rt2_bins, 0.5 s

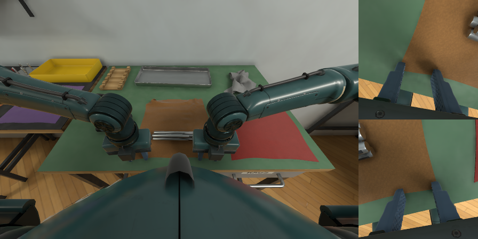R 280 -92 833, 0 0 -100, -4 -100 0, 39. L 280 133 833, 1 1 -100, 10 -100 -1, 39. Base. Head 0 50. Camera 106 0 1227, 64 0 -77, 0 -100 0

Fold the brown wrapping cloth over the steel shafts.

0 128 129 127 127 129 127 180 128 127 129 129 129 128 178 128 128 128 128 128
